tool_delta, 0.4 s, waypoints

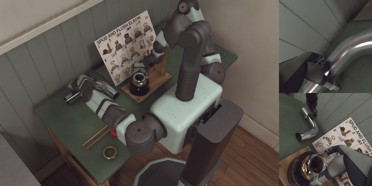R -3 1093 993, 1 100 -1, -81 1 59, 81, tips 12 -9 104, 20 86 105, 5 87 105, -8 34 55. L -364 1210 957, 0 100 0, 71 0 -70, 76, tips 13 5 105, 18 -84 105, 3 -84 105, -10 -84 102. Base. Camera 2013, 0 79 62, 100 0 0

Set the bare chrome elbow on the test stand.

R500500500500500501500t500500501i500500500m501501500r500501499 L500500502500500501500t500500500i500500500m500500500r500500500 B500500500
